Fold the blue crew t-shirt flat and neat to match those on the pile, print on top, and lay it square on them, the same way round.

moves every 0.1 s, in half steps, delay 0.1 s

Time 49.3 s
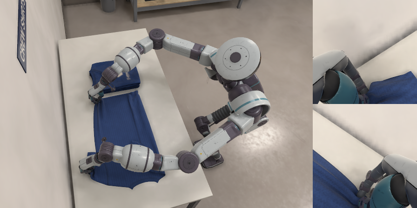C555 R422873516500600500404500472000t524554651i534570654m506566652e525807609 L429874389500600500596500528000t518446650i524429655m506437651e567833388

hold
Rt502527487 Lm500505498
Li504527489
hold
Lt505473487m501505498
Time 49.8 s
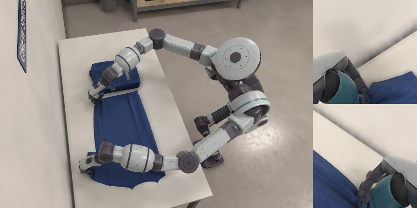C555 R422873516500600500404500472000t524554651i534570654m506566652e525807609 L429874389499600500596501529000t520445651i527428655m506438651e568833388

Lt505474487i497526489
Lt505474487
hold
Lt505473487m500505498
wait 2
Li496525488
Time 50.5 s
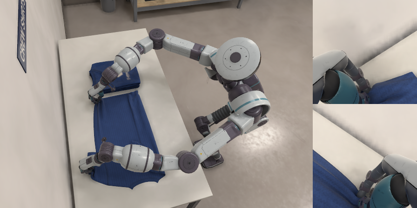C555 R422873516500600500404500472000t524554651i534570654m506566652e525807609 L429874389500600500596500529000t521444651i532432655m506439652e567833388

Lt505472486
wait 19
R500496500 L508480502
R502488502 L516454505500500500500
R506484502500500502500e502486506 L522442507
R508484502 L526452507500500502500
